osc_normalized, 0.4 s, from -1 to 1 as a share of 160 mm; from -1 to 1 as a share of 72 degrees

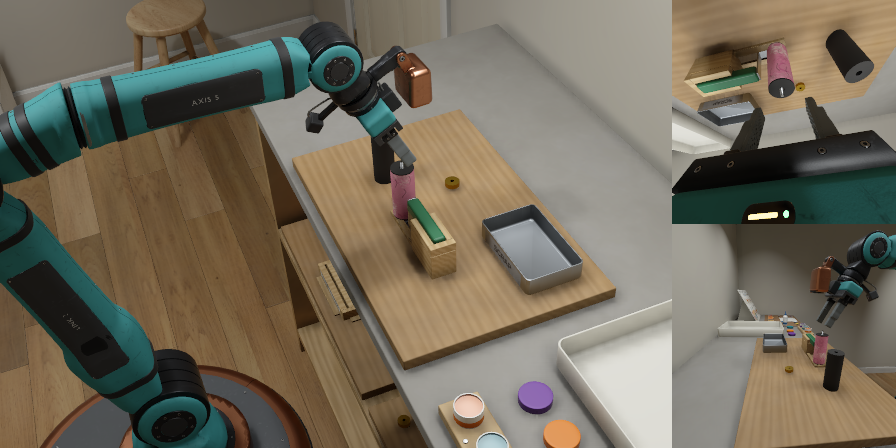R 532 -123 176, 44 -11 -89, 25 97 0, 58. Camera -154 -1069 1033, 38 65 -65, 81 -57 -10

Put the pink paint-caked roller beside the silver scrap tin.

[0.031, -0.001, -0.249, 0.000, 0.000, 0.000, -0.05]
